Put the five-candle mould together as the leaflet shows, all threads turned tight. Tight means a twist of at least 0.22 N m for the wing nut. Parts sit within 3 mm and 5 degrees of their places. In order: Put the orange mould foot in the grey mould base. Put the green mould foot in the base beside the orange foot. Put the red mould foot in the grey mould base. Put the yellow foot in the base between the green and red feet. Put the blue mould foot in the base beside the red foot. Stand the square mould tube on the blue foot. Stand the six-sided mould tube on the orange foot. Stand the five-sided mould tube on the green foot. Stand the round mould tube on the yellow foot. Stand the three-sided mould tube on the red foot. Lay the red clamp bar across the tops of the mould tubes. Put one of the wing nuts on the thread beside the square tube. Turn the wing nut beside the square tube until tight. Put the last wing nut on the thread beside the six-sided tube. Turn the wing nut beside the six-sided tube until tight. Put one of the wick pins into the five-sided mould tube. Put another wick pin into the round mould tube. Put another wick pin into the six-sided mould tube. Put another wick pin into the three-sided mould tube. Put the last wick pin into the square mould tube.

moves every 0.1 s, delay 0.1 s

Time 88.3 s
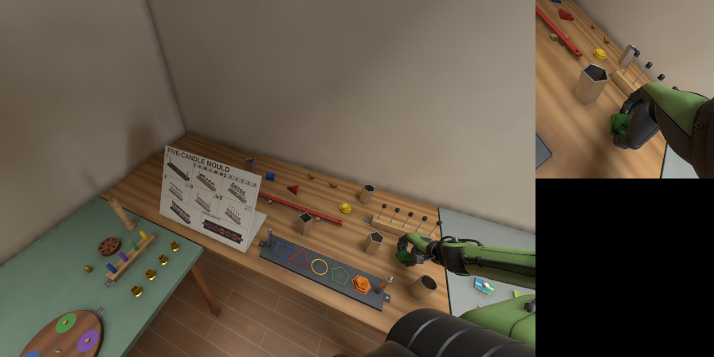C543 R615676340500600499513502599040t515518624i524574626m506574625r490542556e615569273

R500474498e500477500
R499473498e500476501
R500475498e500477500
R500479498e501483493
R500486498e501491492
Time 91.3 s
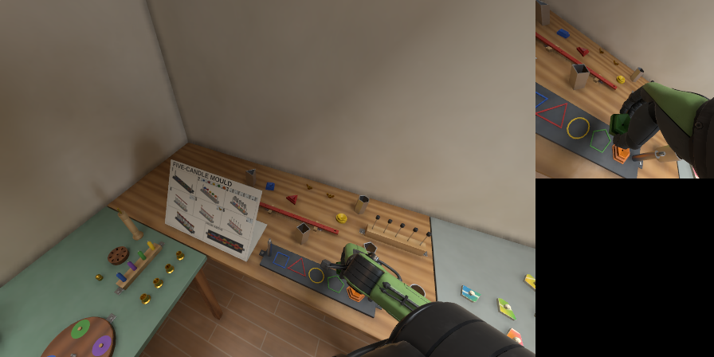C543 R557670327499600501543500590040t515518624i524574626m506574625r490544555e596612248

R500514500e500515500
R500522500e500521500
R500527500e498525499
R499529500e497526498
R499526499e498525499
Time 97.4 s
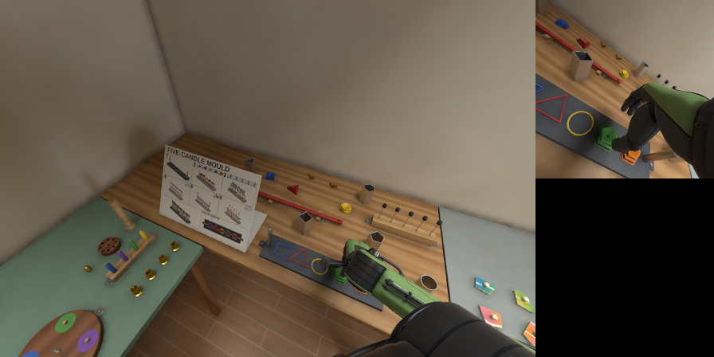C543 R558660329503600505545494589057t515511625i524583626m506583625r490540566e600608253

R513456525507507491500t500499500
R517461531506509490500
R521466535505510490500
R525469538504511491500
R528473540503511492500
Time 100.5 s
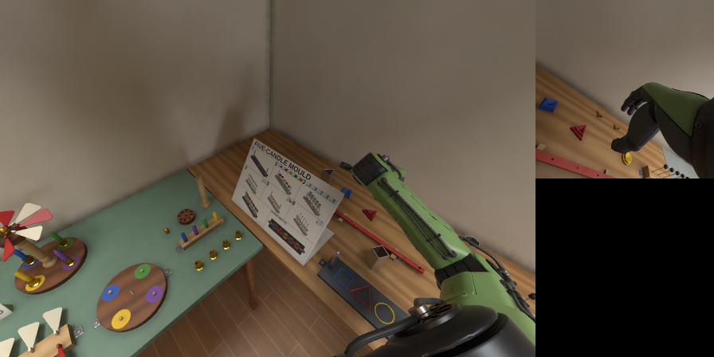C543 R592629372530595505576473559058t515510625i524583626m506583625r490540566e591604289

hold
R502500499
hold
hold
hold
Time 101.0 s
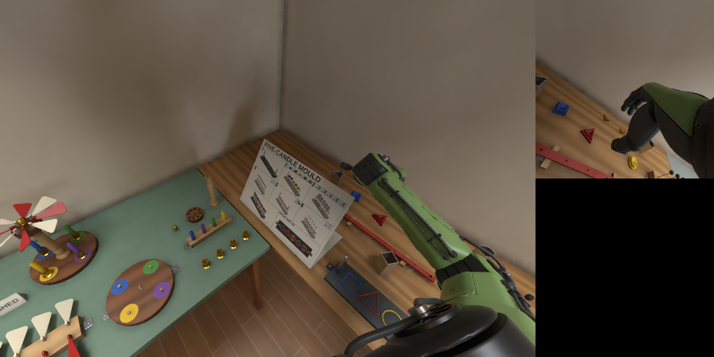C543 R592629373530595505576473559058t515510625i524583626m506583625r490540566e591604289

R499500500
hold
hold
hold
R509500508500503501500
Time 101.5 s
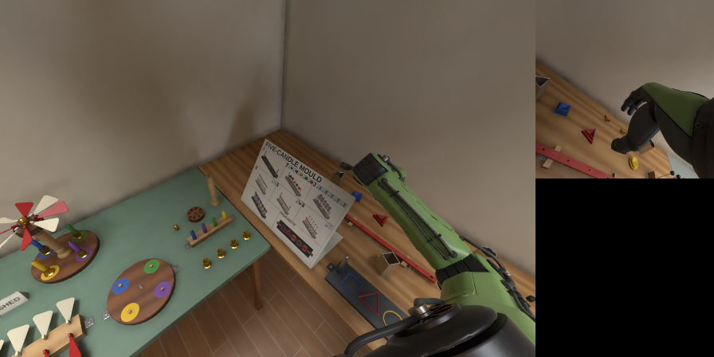C543 R592629373530595505576473559058t515510625i524583626m506583625r490540566e591604289

R520500516500507502500
R531505524499511505500
R536512526499513507500
R537523523499514508500
R533532517500513509500
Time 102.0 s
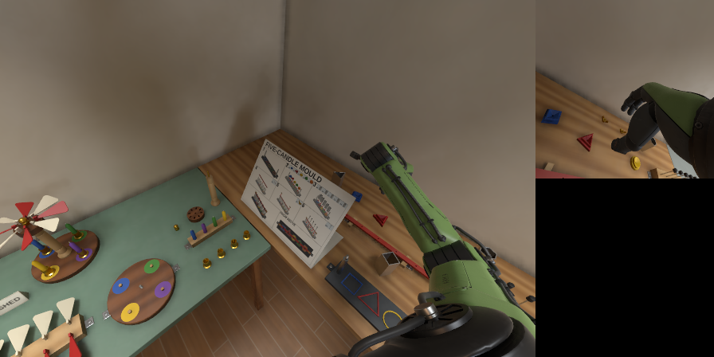C543 R607634383521598499588482544058t515510625i524583626m506583625r490540566e585602299

R525541510500511509500
R518545506500508508500
R512550503501506507500
R508550500502504507500
R505546498502502505500
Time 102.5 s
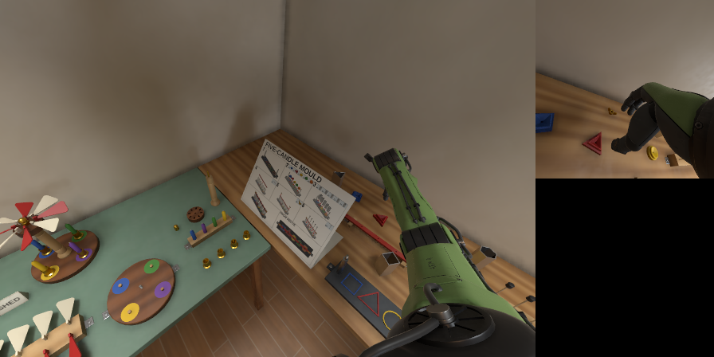C543 R615655386506600496595495532058t515510625i524583626m506583625r490540566e576601306

R503539498503500504500
R501530498503499503500
R500521498
R499511499501500501500
hold
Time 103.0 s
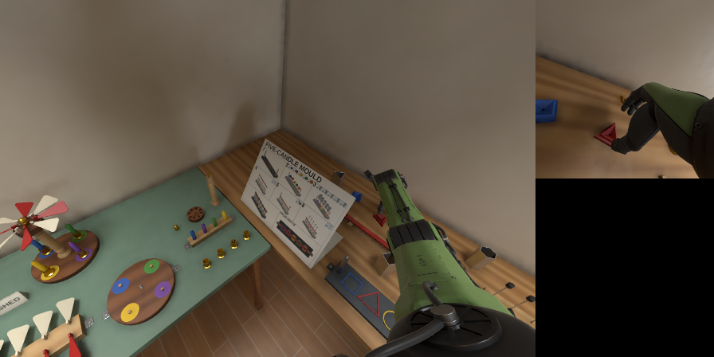C543 R616671386500600500595500532058t515510625i524583626m506583625r490540566e573602308

R500500500
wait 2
R500505500e501506499
R500513500e500514500
R500522500e500521500
R500525501e500523500
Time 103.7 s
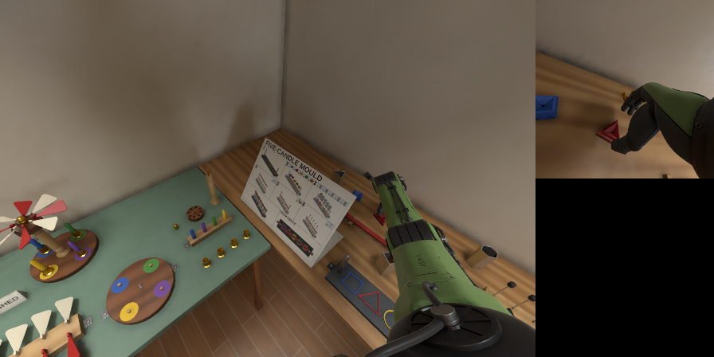C543 R616672386500600500595500531058t515510625i524583626m506583625r490540566e573604308

R500524501e500524500
R500517501e500519500
R500509500
hold
hold
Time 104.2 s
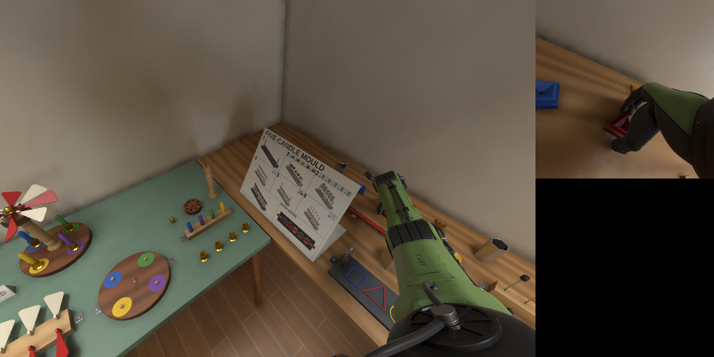C543 R616671386500600500595500531058t515510625i524583626m506583625r490540566e573602308

R499500499
hold
Rt500502500i500498500m500498500
Rt500505500i500495500m500495500
R500500500
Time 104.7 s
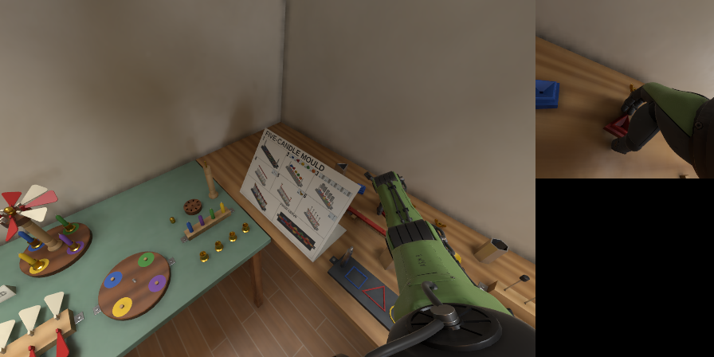C543 R616672386500600500595500531052t515513625i524580626m506580625r490540566e573602308

Rt500504500i500495500m500495500
Rt500504500i500495500m500495500
Rt500504500i500494500m500495500
Rt500504500i500494500m500495500
Rt500504500i500494500m500495500
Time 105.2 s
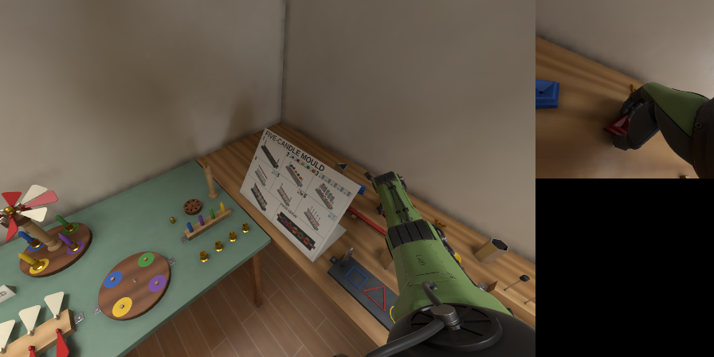C543 R616672386500600500595500531042t515517625i524573626m506574625r490540566e573602308

Rt500499500i500494500m500499500
Ri500493500m500501500
Ri499493500
Ri499492500
Rt500504499i499497499m500498499
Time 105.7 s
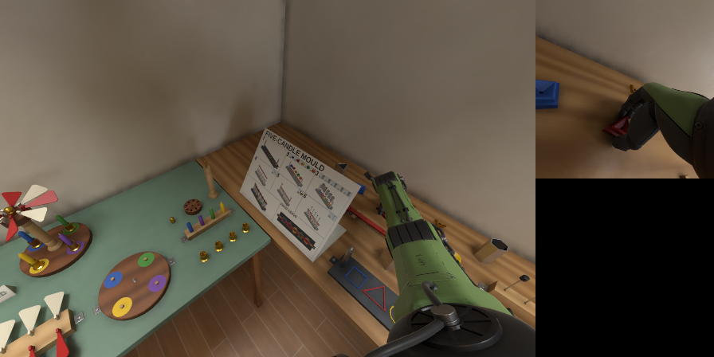C543 R616671386500600500595500531041t515514625i524567626m506574626r490540566e573602308

Rt501510499i499496499m500495499r500500499
Rt501516498i499495498m500493499r500500497
Rt501516498i499493498m500493499
Rt501512498i499494498m500495498r500500497
Rr500500497
hold
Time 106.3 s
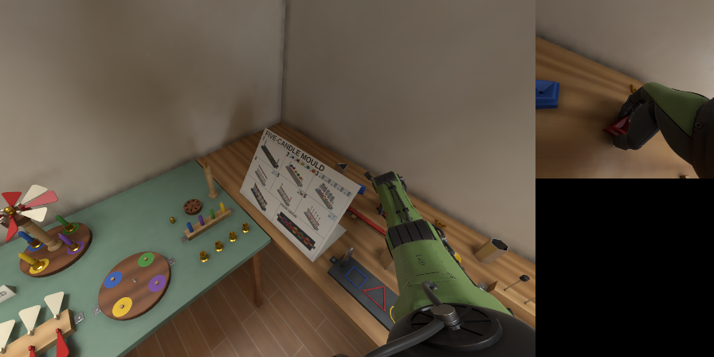C543 R616672386500600500595500531037t515517624i524566626m506572625r490541562e573602308

Rt501511499m500496499r500500497
hold
Rr500501497
R500496500e500496500
R500488500e500489500
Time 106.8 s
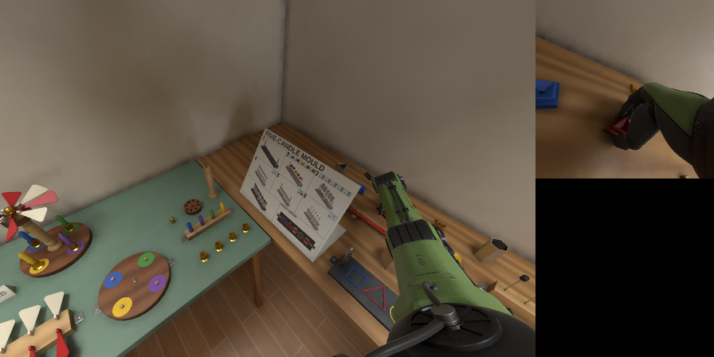C543 R616672386500600500595500531038t515517625i524566626m506572625r490541558e573602308

R500479500r500501498e501482499
R499475499e501478499
R499478499e500477500
R500484500e499482500
R500493500e499491500
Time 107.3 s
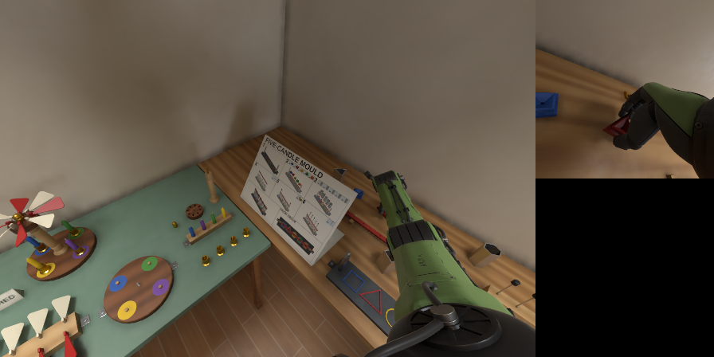C543 R616671386500600500595500531038t515517625i524566626m506572625r490542556e573602308

hold
hold
hold
hold
R500486501499500499500
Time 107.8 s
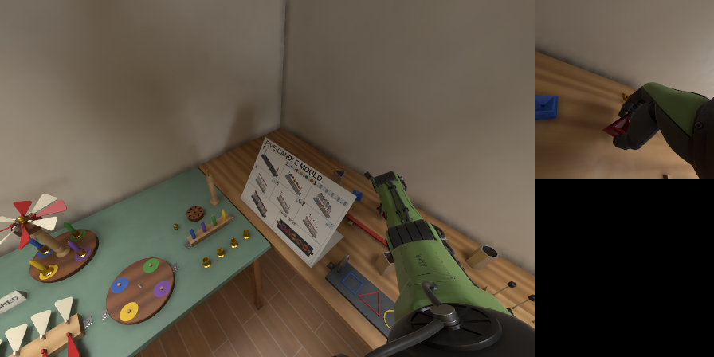C543 R616671385500600500595500531038t515517625i524566626m506572625r490542556e573602308

R501472502498501497500
R502458500498502495500
R503451496498502493500
R504447492499501491500
R504448489500500490500t501513498i499493498m500495499r500501500
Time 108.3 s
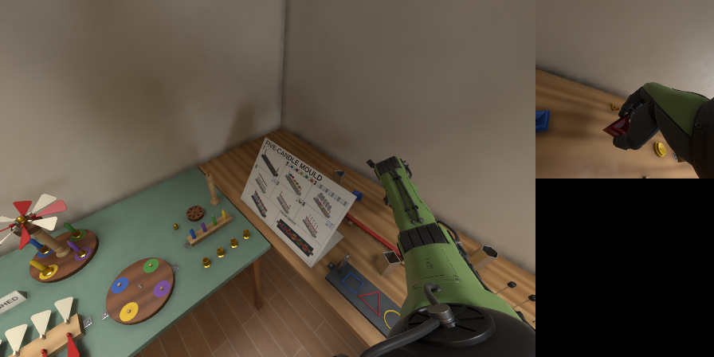C543 R617651384510599497595491529038t515517625i524566626m506572625r490542556e580601304

R501450483501499488500t501515498i499492498m500494499
R497454477502498486500
R490463470503497485500t501515497
R482474464503495486500m501493498
R474488459502493488500i498492498
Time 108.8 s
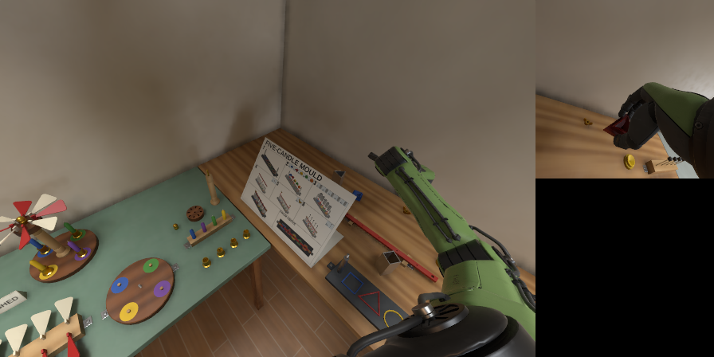C543 R615630372534594503589467532036t514518624i525566626m506572625r490543556e595598290

R470499456502492490500
R468508456502491494500
R469513457502491497500
R470517457501491500500
R472519457500492503500
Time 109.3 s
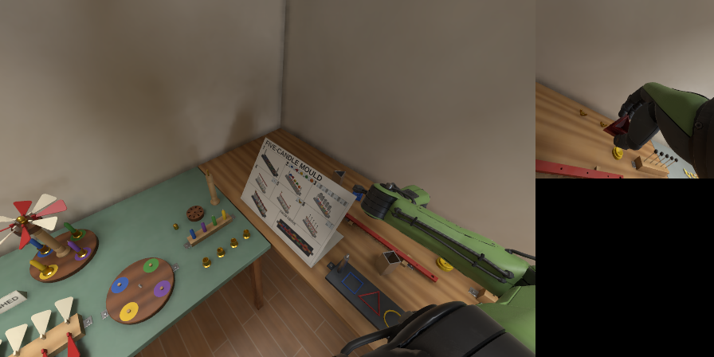C543 R600633350542590513578456544036t514518624i524566626m506572625r490543556e607590275

R473521458499492505500
R475523458498492507500
R476525458497492509500
R477527459496493511500
R479529460495494512500
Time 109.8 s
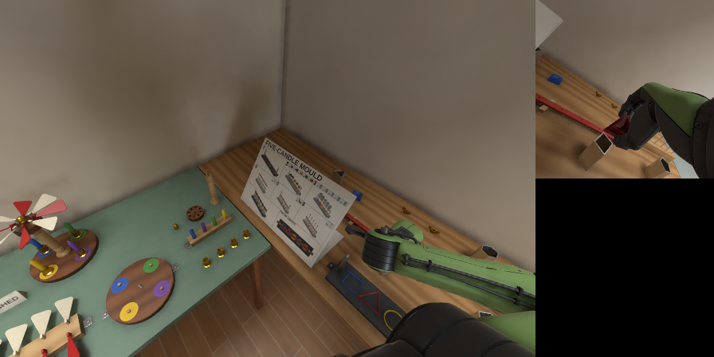C543 R587644328529594515576468556036t514518624i524566626m506572625r490543556e612584266

R481531461493494513500
R484536464492495514500t503514498
R486539469492496514500
R490540476492498512500
R493539483493498510500
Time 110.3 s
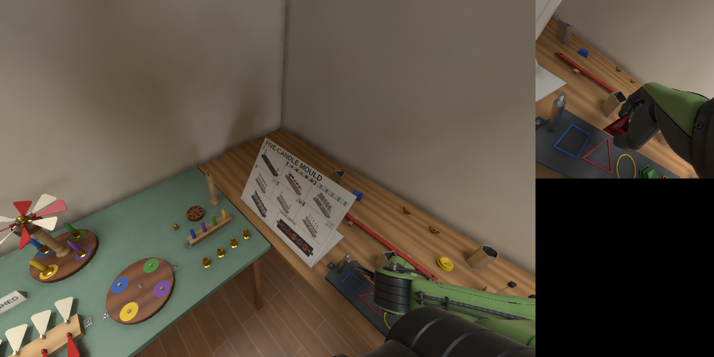C543 R579662311506600505576492565036t515518624i524566626m506572625r490543556e613585255

R496532490495499507500
R498522495497500505500
R499512498
Rt501510499i499494499m500496499
hold
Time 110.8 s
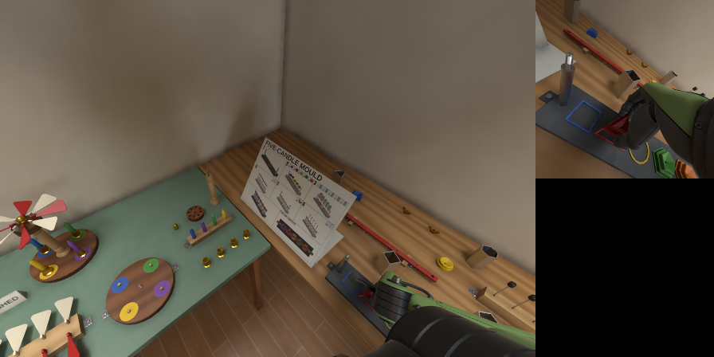C543 R578672308498600500575502566037t515518624i524566626m506572625r490543556e610592246

hold
R500501500i498494498
R500506500e500507500
R500511500e500511500
R499510500e501511501
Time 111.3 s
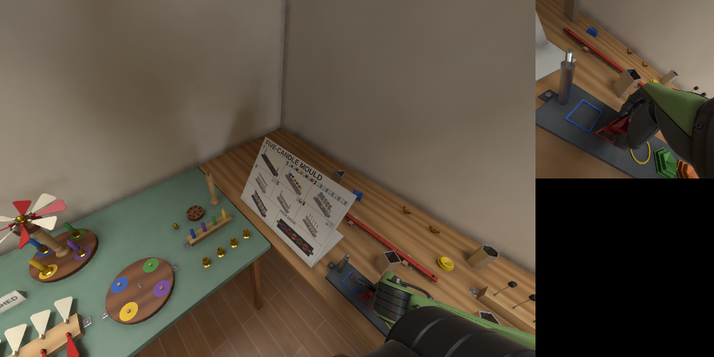C543 R578673308498600500576502566037t515517625i524566626m506572625r490543556e610592246

hold
hold
hold
R500500500
hold
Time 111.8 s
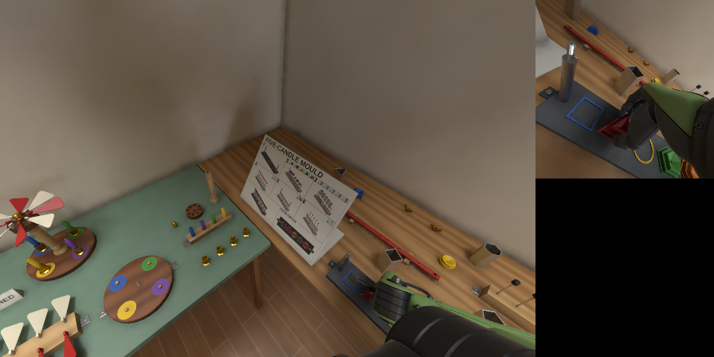C543 R578672308498600500575501566037t515517625i524566626m506572625r490543556e610592246

R500502500
R500506500e500505500
R500510500e501509501
R500509500e501510501
R499504500t500510499e500505500
Rt500512498
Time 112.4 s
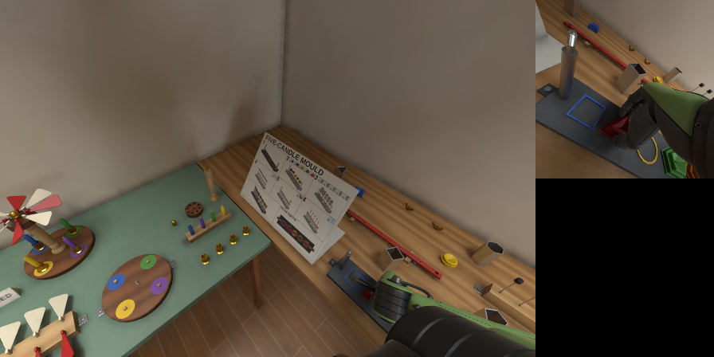C543 R578672308499600500576501566037t515517625i524566625m506572625r490543556e610592247

Rt500513498i499493499m501495499
Rt501515497i499492498m500494498
hold
R500503500t501509499i499495499m500496499
Rt500502500i500499500m500499500
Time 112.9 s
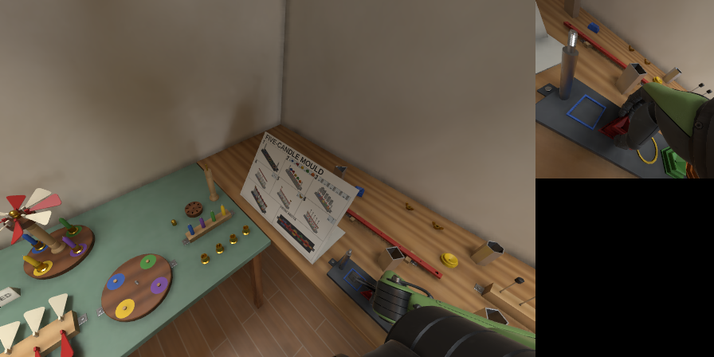C543 R578672308499600500576501566036t514518624i524566625m505572625r490543556e610592247

Rt500499500i500501500m500501500
Rt500498500i500503500m500503500
Rt500497500i500505500m501504500
Rt500495500i500509500m501507500r500499501
Rt501494500i500517501m501510501r500498505
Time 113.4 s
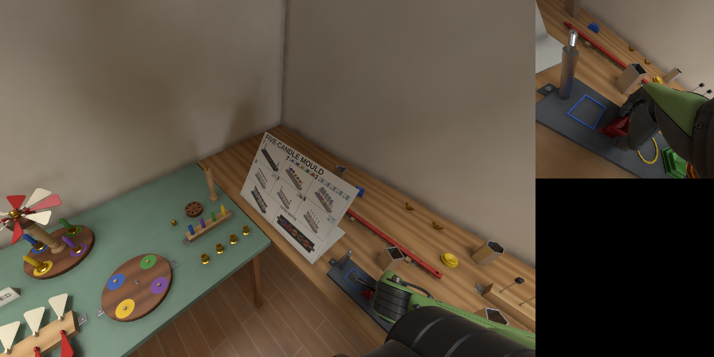C543 R578672308498600500575501566043t514513624i524569625m506575625r490543556e610592247

Rt501499500i499518500m501510501r500499505
Ri500509500m501509501r500499505
Ri500500499m501509501r500499505
Rt500502500i500496500r500499505
Rt500501500m500498500
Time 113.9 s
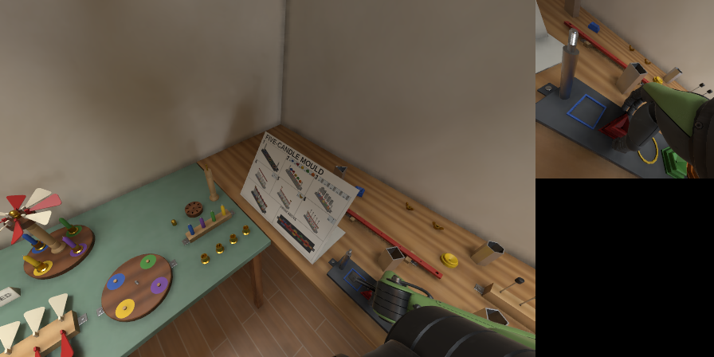C543 R578672308498600500575501566057t515512624i524583625m507586625r490541563e610592246

Rm499495500
Rm499495500
hold
R500499500
R500493500m500499500e501493501
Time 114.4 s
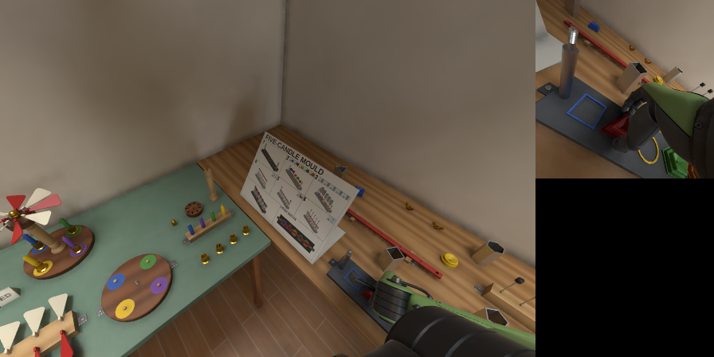C543 R578673308498600500575502566053t515513624i524581625m506581625r490541566e610592246

R500485500e500484500
R500477500e500477501
R500475500e501475501
R500477500e500477500
R500483500e499483499
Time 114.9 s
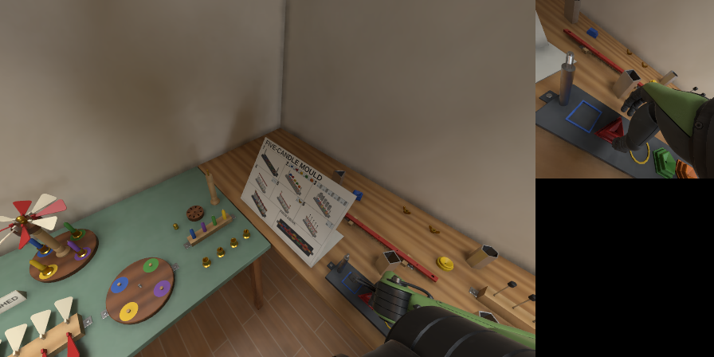C543 R578672308498600500575501566053t515513624i524581625m506581625r490541566e610591247

hold
hold
hold
hold
hold
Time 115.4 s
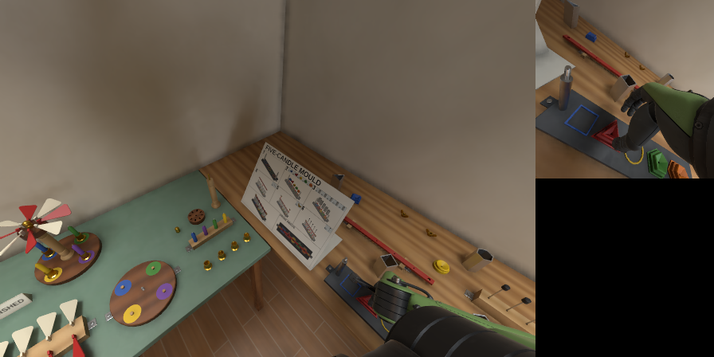C543 R578673308498600500575502566053t515513624i524581625m506581625r490541566e610592246

B500500496
B500500483
B500500464
R501500499 B500500447
B500500437
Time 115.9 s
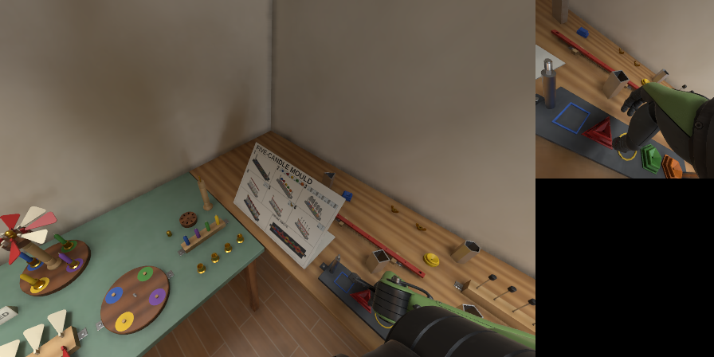C543 R578673308498600499575502566053t515513624i524581625m506581625r490541566e609592249

R501499499 B500500433
B500500435
B500500443
B500500458
B500500476
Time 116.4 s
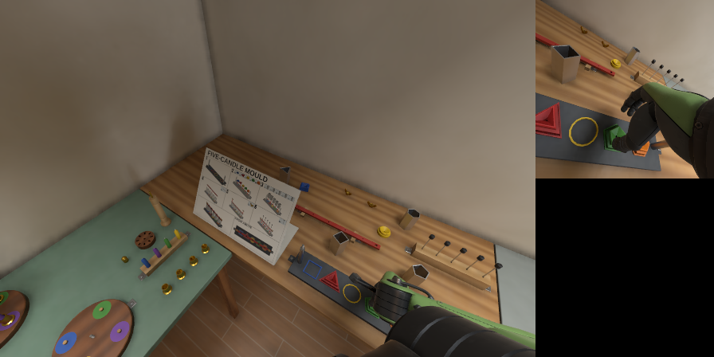C543 R578672308498600500575502566053t515513624i524581625m506581625r490541566e610592248

R499500501
hold
R499500501
hold
hold
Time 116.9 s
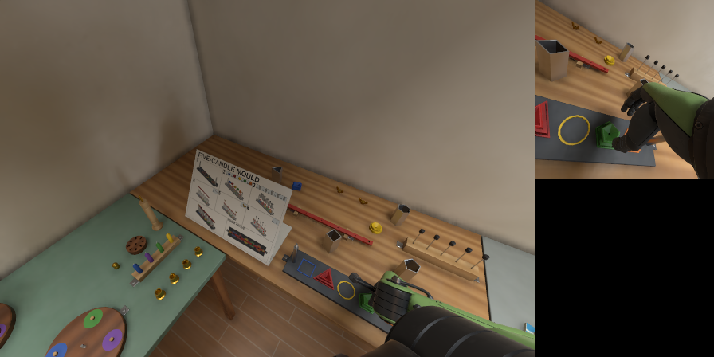C543 R578672308498600500575501566053t515513624i524581625m506581625r490541566e610592246

hold
R502490506502501498500t500496500i500504500m500504500
R506480514504502495500
R513477526506503492500
R519480536507505490500
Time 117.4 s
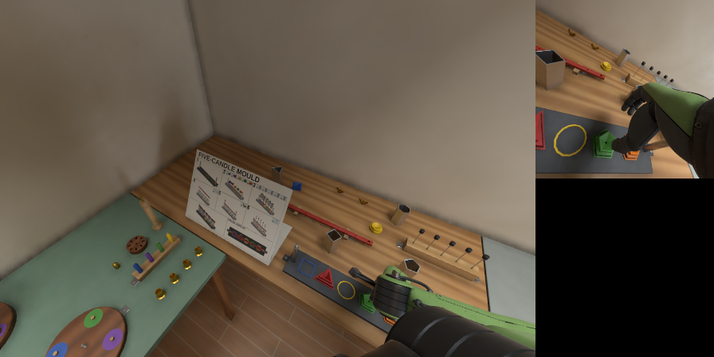C543 R582665316506600506577491563060t515509624i524584625m506584625r490541566e612589252

R524484543507506490500
R526487544506507491500
R527489545506508492500
R527490545505509493500
R527492545503510495500
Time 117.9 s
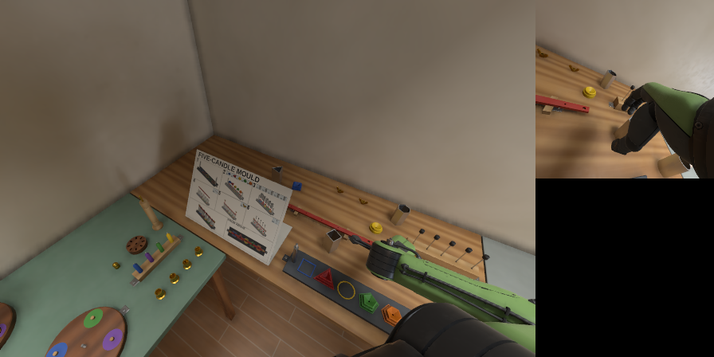C543 R595660339521597513583475550060t515509624i524585625m506585625r490541566e607596262

R528493546502511496500
R527496547501512499500
R527499547500512501500
R523504546498512504500
R519509545497512507500
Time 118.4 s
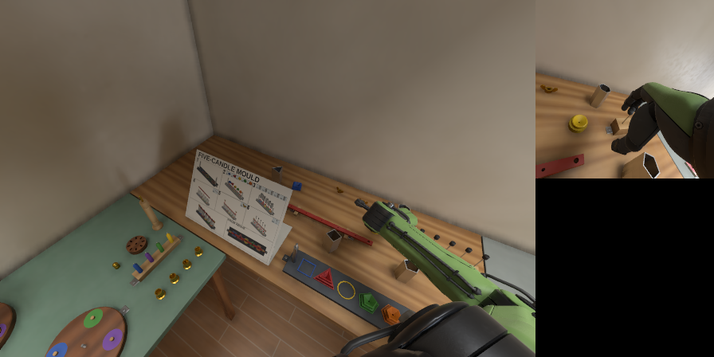C543 R608660363521597506592478531060t515509624i524585625m506585625r490541566e594608277

R510517541496511510500
R503523534496509512500
R497529525498505511500
R495531517499503510500
R496528509500501507500
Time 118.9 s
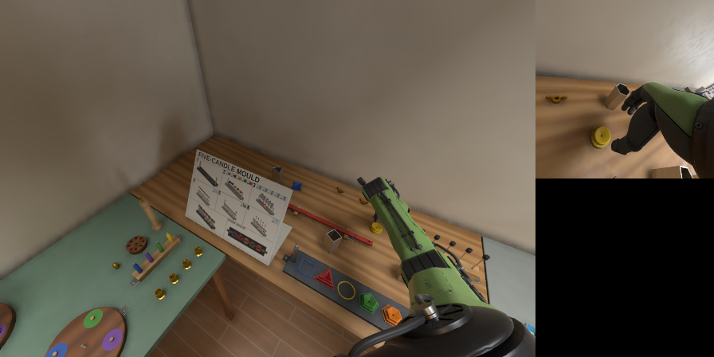C543 R608672376504600499598496521060t515509624i524585625m506585625r490541566e576611297

R497520504501500504500
R498511500
hold
R500500500500500500500
hold
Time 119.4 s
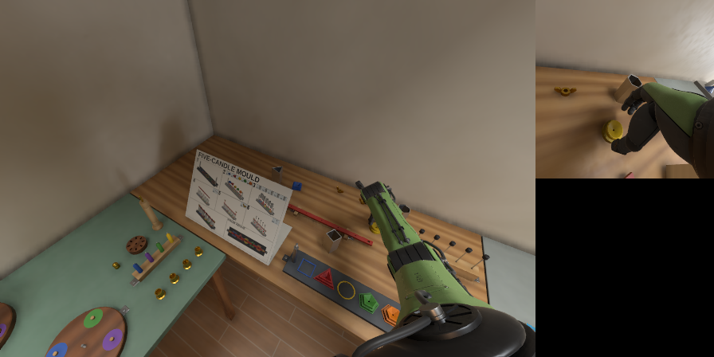C543 R607677377500600500598500521060t515509624i524585625m506585625r490541566e573611300

R500500500
R500500500
R500505500e500505500
R500513500e500514500
R500521500e500521500
R500523500e500523500
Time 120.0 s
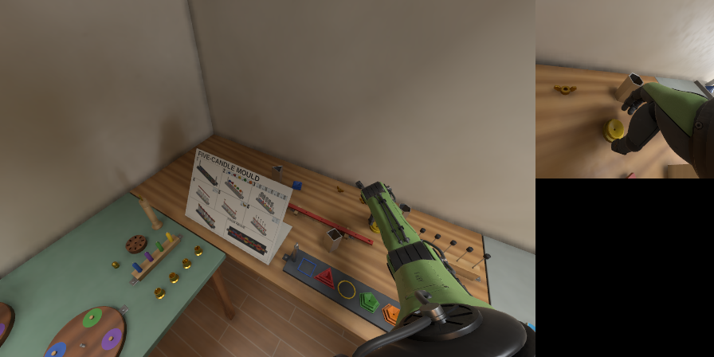C543 R607678377500600500598500521060t515509624i524585625m506585625r490541566e573611300

R500520501e500521500
R499512500e500514500
hold
hold
hold
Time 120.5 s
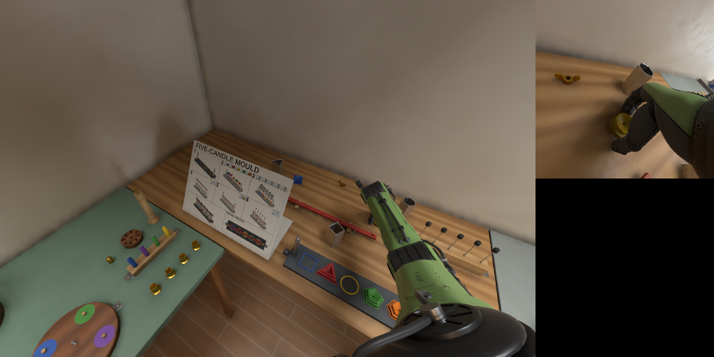C543 R607677377500600500598500521060t515509624i524585625m506585625r490541566e573611300

hold
hold
R500500500t500506500i500495500m500495500
R500500500
Ri500495500m500495500
Rt500504500i500495500m500495500
